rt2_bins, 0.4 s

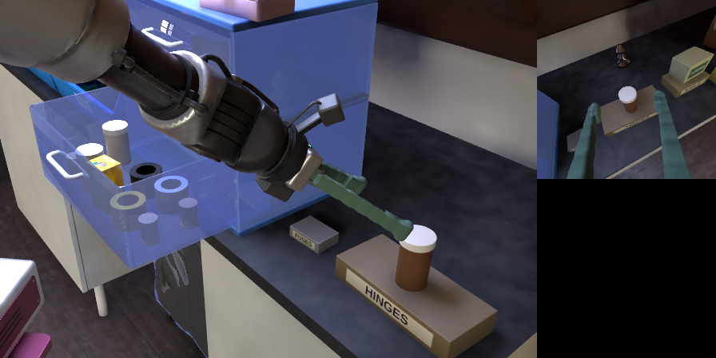R 201 -571 1107, 38 -70 -60, -88 -47 -1, 96. Camera -428 -503 1506, 86 10 -50, 12 -99 0

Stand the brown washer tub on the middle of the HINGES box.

0 123 136 139 128 128 128 1
